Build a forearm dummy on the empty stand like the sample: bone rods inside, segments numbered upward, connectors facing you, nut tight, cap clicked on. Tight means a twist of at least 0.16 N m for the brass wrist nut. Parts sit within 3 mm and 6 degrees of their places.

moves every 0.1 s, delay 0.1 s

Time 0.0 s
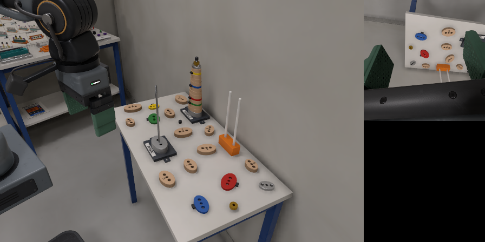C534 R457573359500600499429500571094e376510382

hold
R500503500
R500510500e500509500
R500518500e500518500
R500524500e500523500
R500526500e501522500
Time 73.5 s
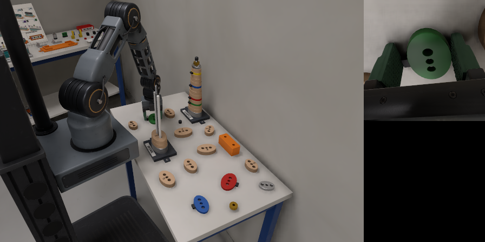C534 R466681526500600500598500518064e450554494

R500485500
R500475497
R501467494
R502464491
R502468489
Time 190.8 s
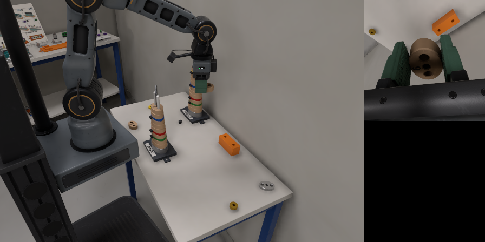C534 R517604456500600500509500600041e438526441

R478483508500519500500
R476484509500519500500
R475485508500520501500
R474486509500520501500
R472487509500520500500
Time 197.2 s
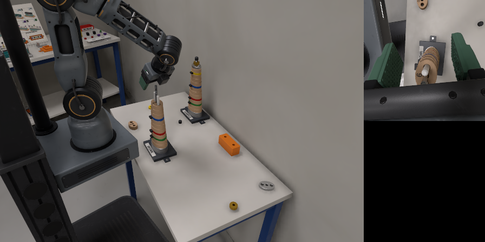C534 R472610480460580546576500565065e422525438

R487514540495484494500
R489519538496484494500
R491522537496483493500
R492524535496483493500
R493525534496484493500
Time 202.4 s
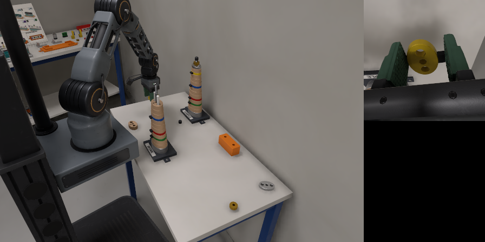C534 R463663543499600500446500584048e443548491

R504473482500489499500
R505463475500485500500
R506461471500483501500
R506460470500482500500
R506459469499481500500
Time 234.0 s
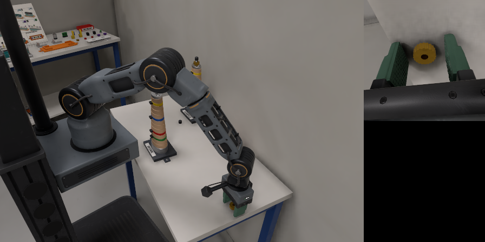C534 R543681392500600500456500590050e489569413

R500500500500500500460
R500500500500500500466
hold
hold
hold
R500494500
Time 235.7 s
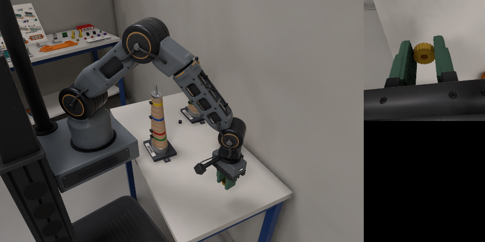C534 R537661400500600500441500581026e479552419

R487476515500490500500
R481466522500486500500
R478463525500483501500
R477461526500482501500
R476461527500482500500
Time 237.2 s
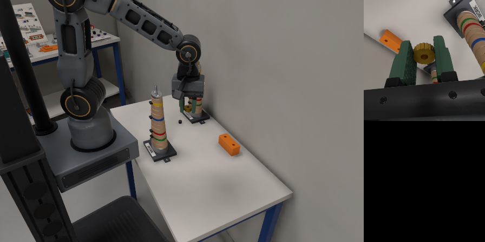C534 R505612436500600499400500508026e428525439

R471470533500482501500
R470472535500481501500
R468481537501482501500
R466490538501483501500
R469503535501485501500
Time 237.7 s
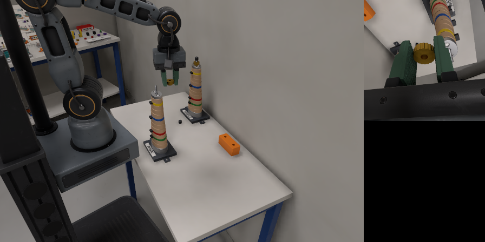C534 R490597453500600499403500475026e409526436

R475514529500487500500
R484519519500491500500
R492517510501495500500
R498511503
hold
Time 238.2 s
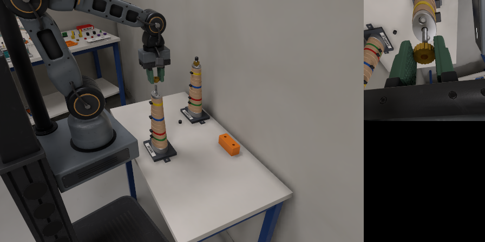C534 R479603466501600500410500457026e405527430

hold
hold
R500502500500500500508
R500504500
R500506500
R500507500
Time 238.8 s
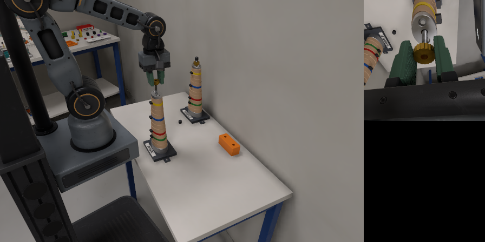C534 R479605466500600500410501456026e406527431

R500508500
R500510500500500500508
R500511500
R500512500
R500510500
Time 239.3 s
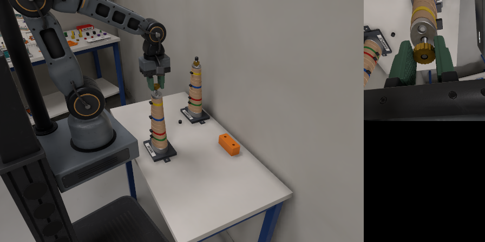C534 R479610466500600500410500456027e408526432

R500507500
R500504500500500500508
hold
hold
hold
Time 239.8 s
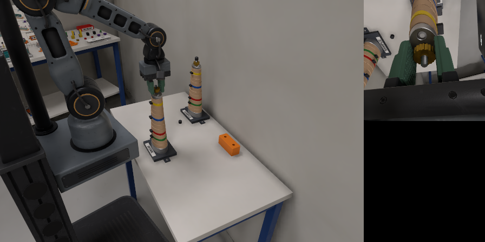C534 R478613466500600500410500456027e409526432

R501502500500500500514
R501502500500500500505
R500500500
hold
hold
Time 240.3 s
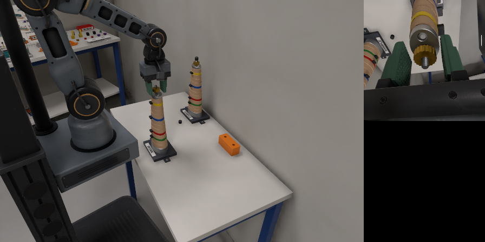C534 R479613466500600500410500456041e410526432

hold
hold
hold
R499499503
R496498507
R494498509
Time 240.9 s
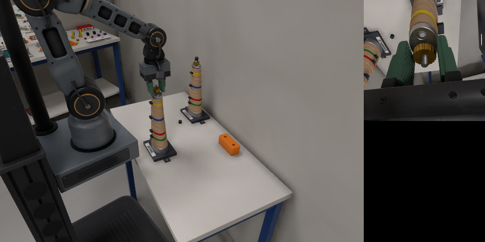C534 R478613467500600500410500456032e410526432

R492499508
R495500501
R502500490
R507500481
R509500478
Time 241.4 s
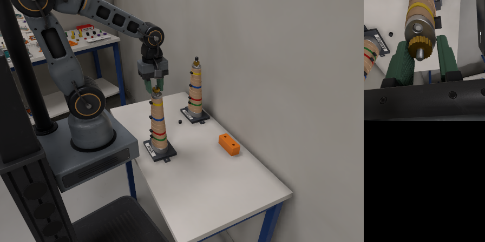C534 R477612467501600500410501456032e408526431

R509500483
R510500493
R506500504
R499500514
R493500520
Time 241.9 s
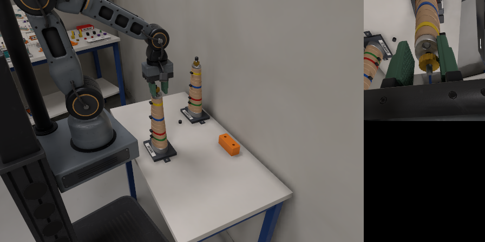C534 R481612463500600500410500456033e410526434

R492500523
R491500517
R491500507
R495500495
R502500486
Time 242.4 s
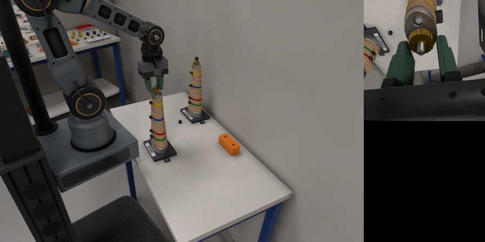C534 R476613470500600500410500456032e410526431

R507500481
R509500478
R509500483
R510500493
R506500505
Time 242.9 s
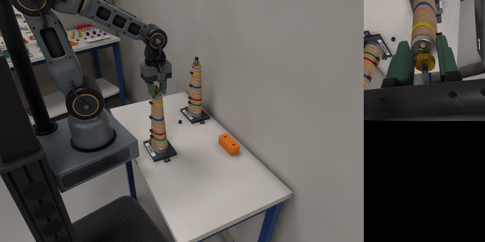C534 R480613462500600501410500456032e408526433

R499501514
R493500520
R492500523
R491500517
R491500507
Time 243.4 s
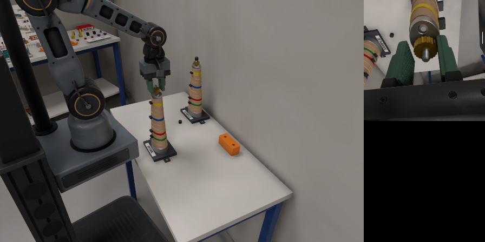C534 R478613469500600500410500456033e411526432

R495500496
R502500486
R508500481
R509500478
R509500483
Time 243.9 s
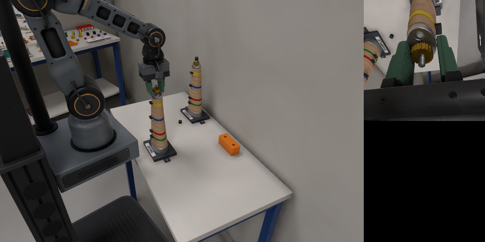C534 R478613465500600501410500456032e408526432

R509500494
R506500505
R499500514
R493500520
R492500523
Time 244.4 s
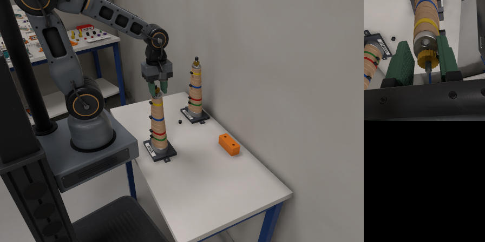C534 R480613465500600500410500456032e410526433

R492500517
R491500507
R494500495
R501500486
R508500481
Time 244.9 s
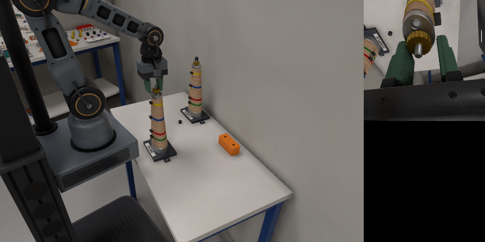C534 R476613469501600500410501456033e409526431

R509500478
R509500483
R509500493
R506500505
R499500515
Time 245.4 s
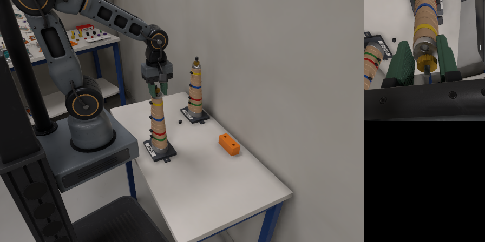C534 R481613462500600500410500456032e409526433

R493500520
R492500522
R491500517
R491500507
R495500495
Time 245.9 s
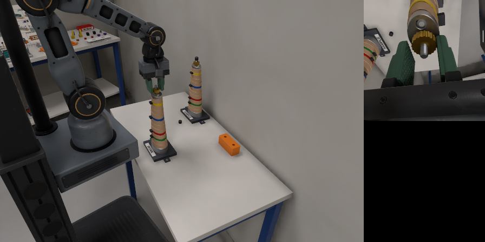C534 R477613470500600500410500456032e411526432

R502500486
R507500481
R508500478
R509500484
R510500494
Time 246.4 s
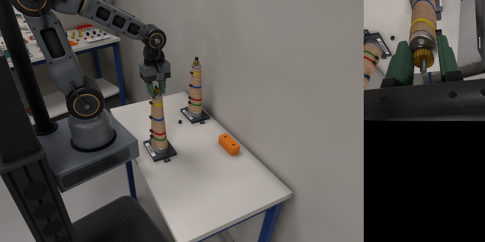C534 R479613463500600501410501456032e408526432

R506500505
R499501514
R493500520
R492500523
R491500517
